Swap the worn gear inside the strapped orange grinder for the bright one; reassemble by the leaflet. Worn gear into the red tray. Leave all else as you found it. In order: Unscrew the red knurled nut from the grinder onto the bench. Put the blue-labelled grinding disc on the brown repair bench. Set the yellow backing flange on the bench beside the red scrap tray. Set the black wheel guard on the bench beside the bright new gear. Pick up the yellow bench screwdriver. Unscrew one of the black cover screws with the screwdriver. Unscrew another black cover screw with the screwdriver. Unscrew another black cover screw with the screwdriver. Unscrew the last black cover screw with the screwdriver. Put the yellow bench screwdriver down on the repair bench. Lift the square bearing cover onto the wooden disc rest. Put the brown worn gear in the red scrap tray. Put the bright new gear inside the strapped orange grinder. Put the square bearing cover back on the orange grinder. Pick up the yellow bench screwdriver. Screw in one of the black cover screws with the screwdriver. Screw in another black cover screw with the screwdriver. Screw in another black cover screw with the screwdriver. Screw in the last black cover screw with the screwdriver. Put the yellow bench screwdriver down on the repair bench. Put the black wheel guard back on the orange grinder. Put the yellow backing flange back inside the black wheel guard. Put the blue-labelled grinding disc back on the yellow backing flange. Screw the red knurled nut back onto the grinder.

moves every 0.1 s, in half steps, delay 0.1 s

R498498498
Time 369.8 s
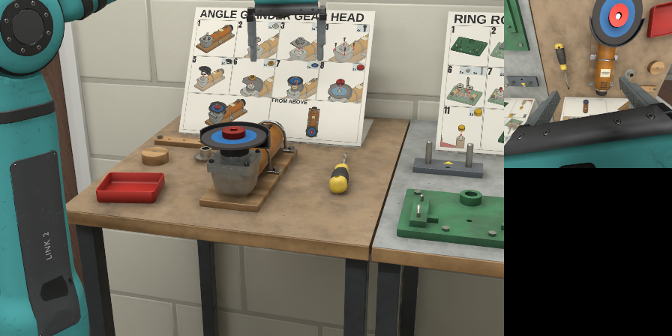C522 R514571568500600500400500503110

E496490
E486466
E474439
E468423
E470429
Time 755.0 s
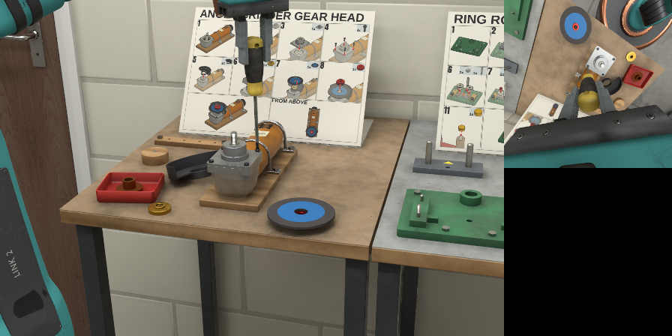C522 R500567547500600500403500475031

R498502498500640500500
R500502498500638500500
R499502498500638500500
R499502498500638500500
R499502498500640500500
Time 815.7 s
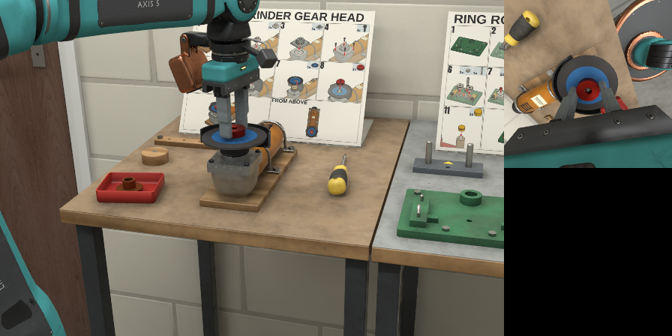C522 R490597542500600500433500426041

R500500500500636500500
R500500500500636500500
R500500500500636500500
R500500500500636500500
R500500500500636500500
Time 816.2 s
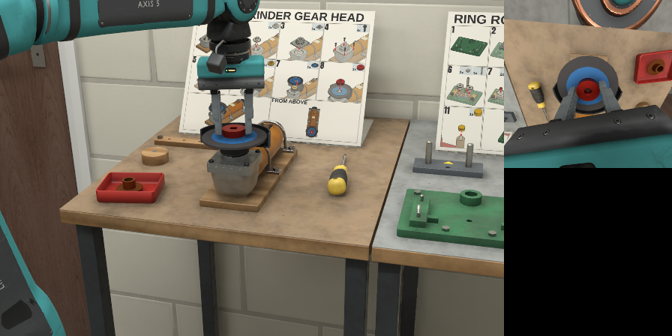C522 R490597542500600499402500520041

R500500500502638499500
R500500500502638499500
R500500500502636499500
R500500500500636500500
R500500500500636500500
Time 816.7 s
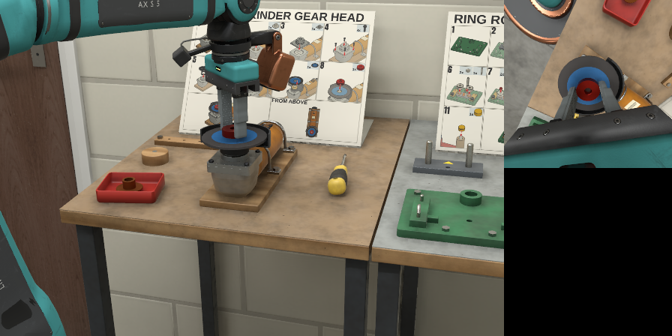C522 R490597542500600500467500595041

R500500498500636500500
R500500498500636498500
R502500498500636498500
R501500497500638500500
R502500499500638500500
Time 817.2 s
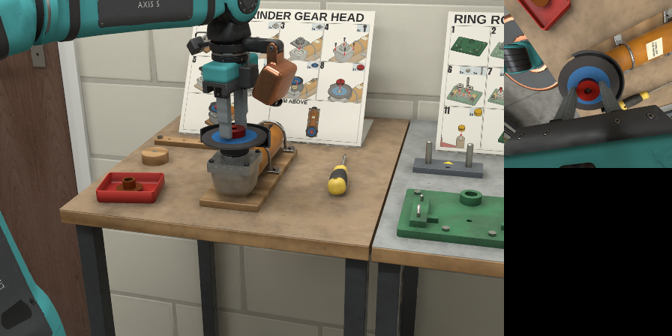C522 R490597542500600500565500576041

R501500499500636500500
R501500498500636500500
R501500498500636500500
R500500498500630500500
R500500498500590500500
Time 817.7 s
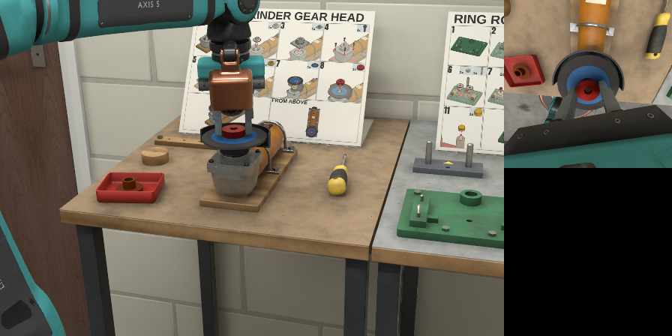C522 R490597542500600500599500483041

R499500498500546500500
hold
hold
hold
R499500498500500500510
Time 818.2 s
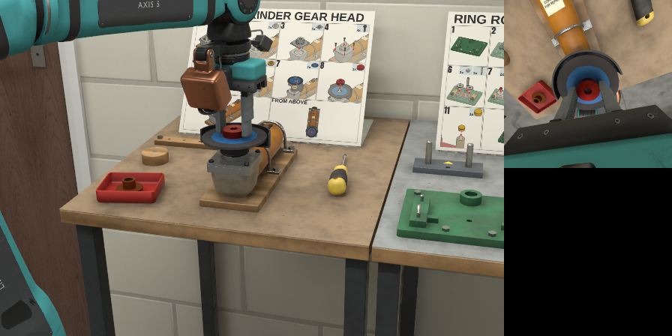C522 R490597542500600500589500454041

hold
hold
hold
R499496498500492500500
R499496498500454500500
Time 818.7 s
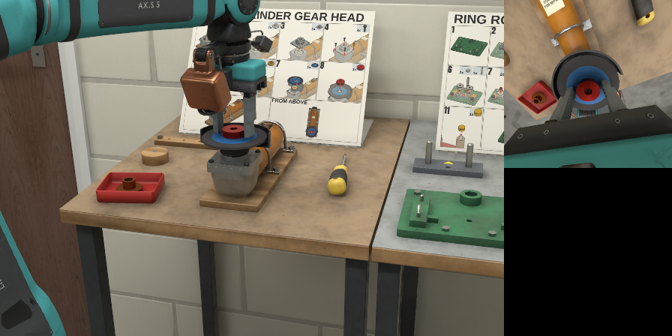C522 R490597542500600500589500455051

R499498498500410500500
R499498498500378500500
R500498498500366500500
R500498498500364500500
R500498498500364500500
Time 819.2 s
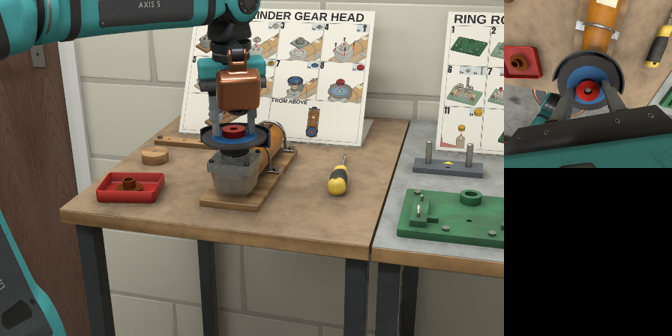C522 R490597542500600500593501536051

R499498497501364498500
R499498497501364498500
R500498497501364499500
R499498498500364500500
R499498498500362500500
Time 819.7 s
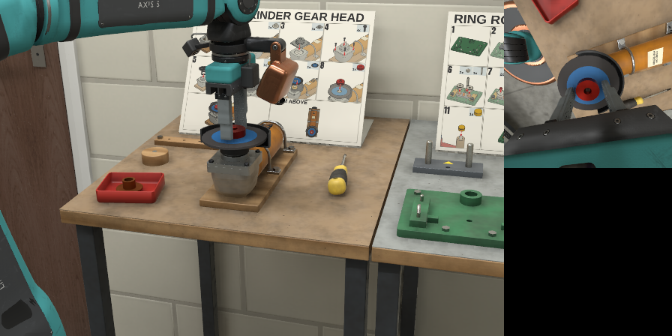C522 R490597542500600500516500599051

R500498498500362500500
R500498498500364500500
R499498498500364500500
R499498497502364501500
R500498497502364501500
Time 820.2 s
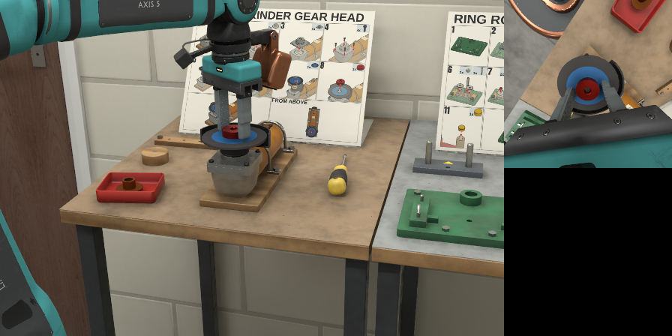C522 R490597542500600500423500564051

R500498497500364500500
R499498498500364500500
R499498498500364500500
R500498498500364500500
R500498498500364500500
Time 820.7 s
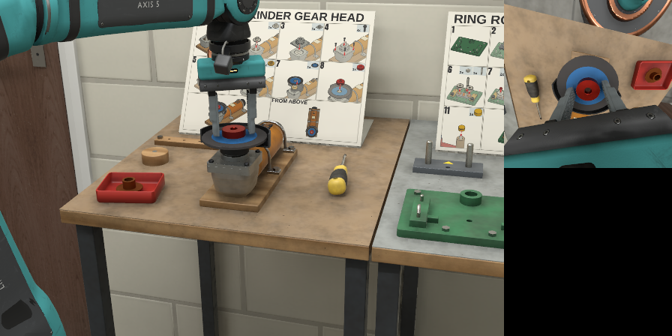C522 R490597542500600500406500466051

R499498497500364500500
R498498499499364502500
R499498499499364501500
R500498500500364500500
R499498498500370500500
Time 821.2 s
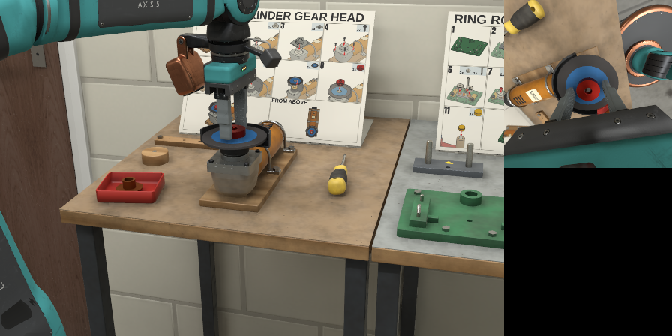C522 R490597542500600500481500402051

R500498498500410500500
R500498498500454500500
hold
R500498498500498500460
R498498498500500500460
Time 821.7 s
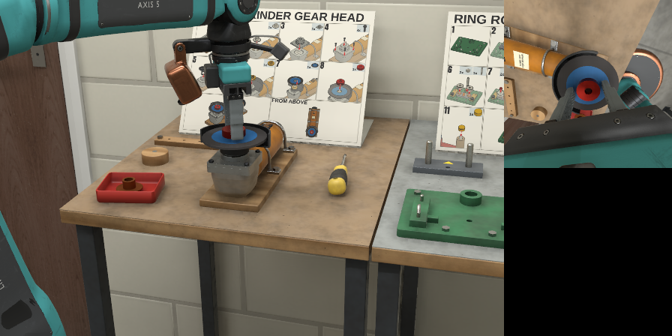C522 R490597542500600500521500402043

R498498498500500500460
R498498498500500500490
R498498498500508500490
R498498498500546500490
R498498498500590500500
R498500498500622500500
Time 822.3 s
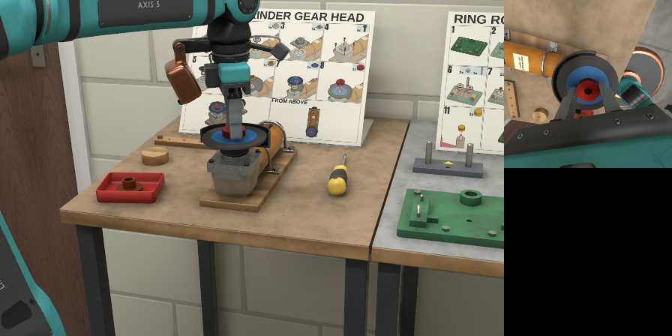C522 R490597542500600500506500400041

R498500498500632500500
R498500498500636500500
R499500498500636500500
R499500498500636500500
R500500500500636500500
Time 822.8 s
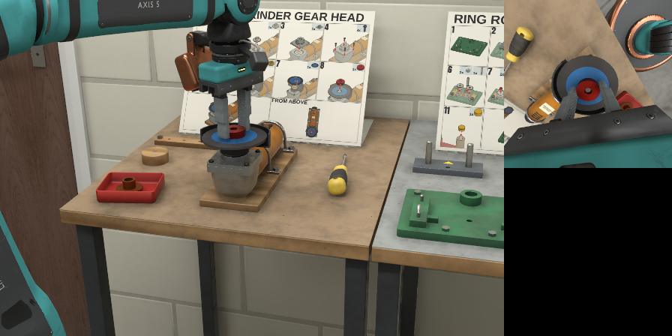C522 R490597542500600500419500441041

R500500500500636500500
R500500500500638500500
R500500500500638500500
R500500500500636500500
R500500500502636499500
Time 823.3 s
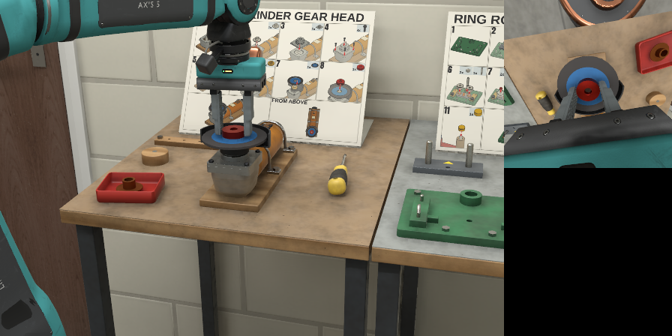C522 R490597541500600499408500540041

R500500500502636499500
R500500500502636499500
R500500500501636498500
R500500500500636500500
R500500498500638500500
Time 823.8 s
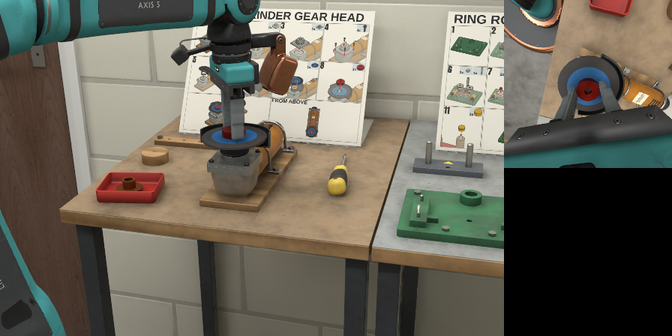C522 R489597542500600500487500599041

R502500498500638500500
R502500498500636500500
R501500497500636500500
R502498499500636500500
R501498499500636500500
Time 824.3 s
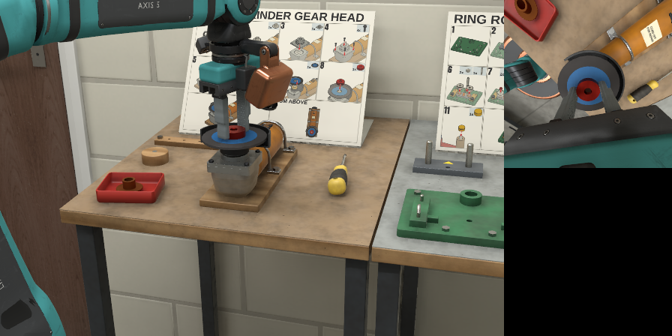C522 R490597542500600500579500561041

R501498498500636500500
R501500498500636500500
R500500498500630500500
R500500498500592500500
hold
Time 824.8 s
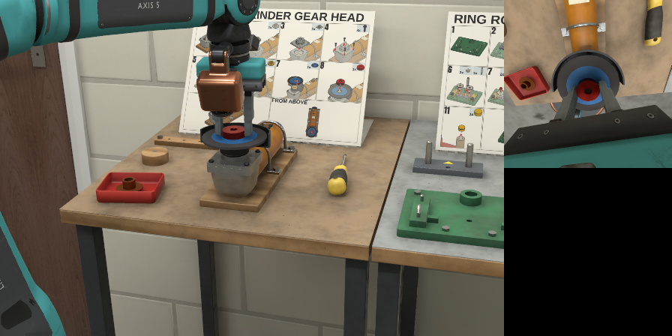C522 R490597542500600500594500465041

hold
hold
hold
R499498498500500500510
hold
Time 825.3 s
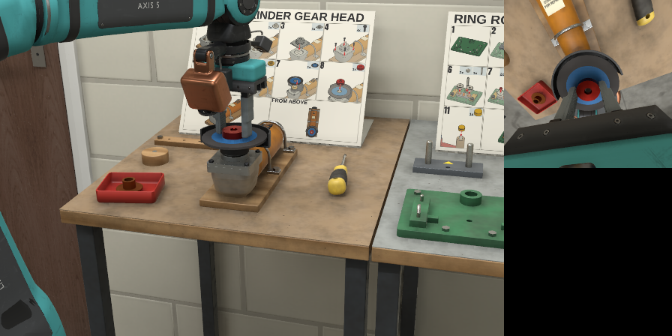C522 R490597542500600500589500454044

hold
hold
R499498498500492500500
R499498498500454500500
R499498498500410500500
R499498498500378500500
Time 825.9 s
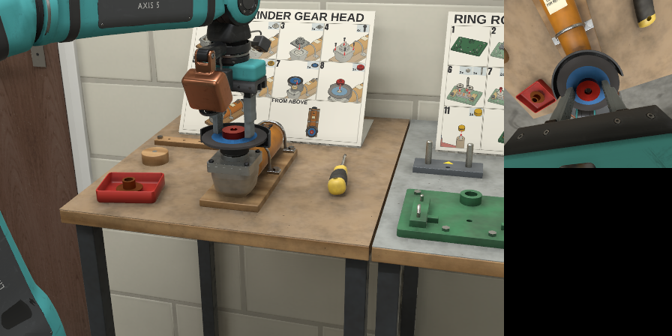C522 R490597542500600500595500468051

R500498498500366500500
R500498498500362500500
R500498498500362500500
R499498497501362498500
R499498497501364498500
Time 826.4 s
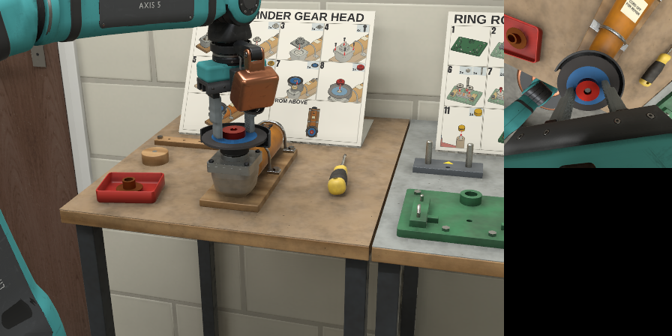C522 R490597542499600500577501564051

R500498497501364499500
R499498498500364500500
R499498498500362500500
R500498498500362500500
R500498498500362500500
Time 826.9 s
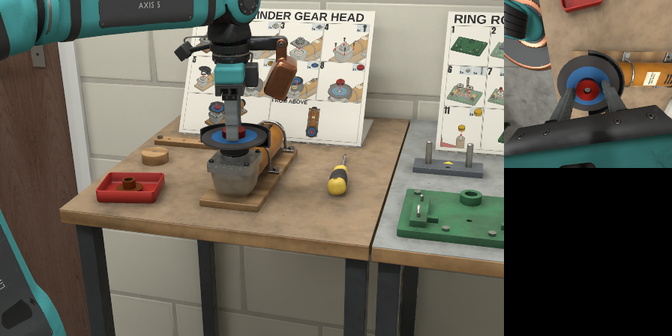C522 R490597542500600500484500599051

R499498498500362500500
R499498497502364501500
R500498497502364501500
R500498497501364502500
R499498498500362500500
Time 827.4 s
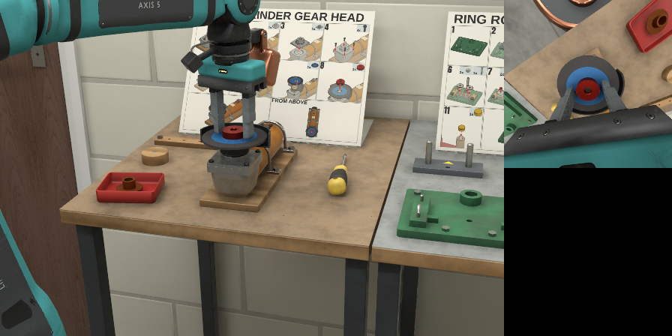C522 R490597542500600500407500536051

R499498498500362500500
R500498498500370500500
R500498498500410500500
R499498497500454500500
hold
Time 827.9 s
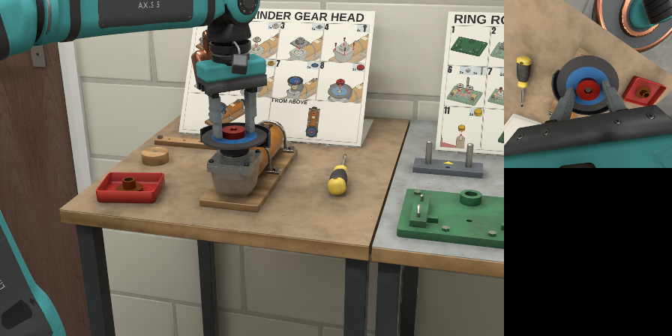C522 R490597542500600500414500449051

R498498499500498500460
R498500499500500500460
R501500498500500500460
R501500498502500501490
R501500498502508501490
